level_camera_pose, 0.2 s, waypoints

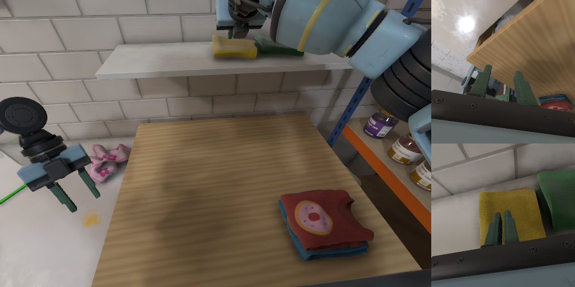R 50 154 602, -7 61 79, 100 0 9, 6. L -308 402 222, 32 88 -35, 73 0 68, 41. Base. Head -6 45. Camera 1393, 0 70 71, 100 0 0
R513538401493561579600500509006 L423601306532588465573500568041 B500500500 E500500

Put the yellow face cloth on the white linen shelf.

R514542398493564577600499509008
